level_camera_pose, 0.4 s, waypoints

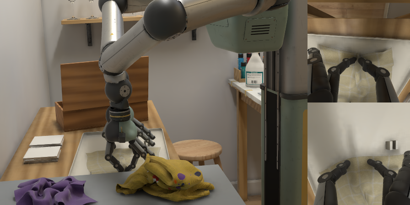R -129 486 1571, 0 98 19, 100 0 -2, 41, tips 0 -30 145, 23 103 129, 0 29 147, -23 103 129. L -111 490 1349, 0 100 0, -100 0 -3, 2, tips 0 7 144, 23 -97 134, 0 -12 146, -23 -102 130. Base. Camera 511, -1 22 98, 100 5 0
R468622643500598519600500498041t500500500i500500500m500500500r500500500 L472622587500600500400500497002t500500500i500500500m500500500r500500500 B500500500

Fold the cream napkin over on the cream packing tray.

R468622643500598519600500498042r500500499 L472623587500600500400500497000t500498500i500496497m500508498r500498499
